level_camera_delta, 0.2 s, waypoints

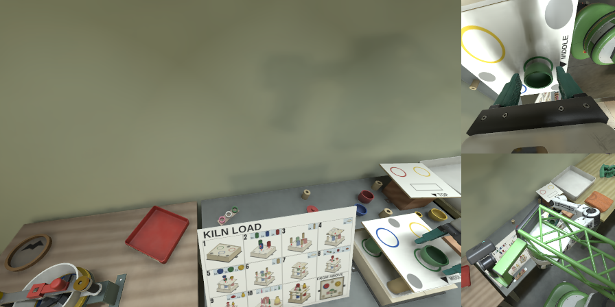R 580 538 170, -34 94 -6, 16 0 -99, 69. Base. Camera 1480, 0 67 75, 100 0 0

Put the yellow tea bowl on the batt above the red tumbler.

R500475500500500500500 B500500500
